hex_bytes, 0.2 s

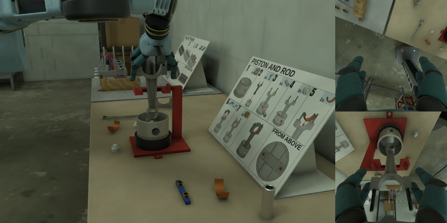R -44 169 844, -13 85 52, -97 -1 -23, 102, tips 19 -59 131, 19 59 131, -19 51 133, -19 -52 132. L -380 -6 1257, 0 100 0, 55 0 -84, 112, tips 19 66 131, 19 -66 131, -19 -66 131, -19 66 131. Base. Camera 416, 0 33 95, 100 0 0

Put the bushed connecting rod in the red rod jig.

8027FF806800800800166800800800800800800800800800800800800800800800800800800000800800800800800800800800800800800800800800800
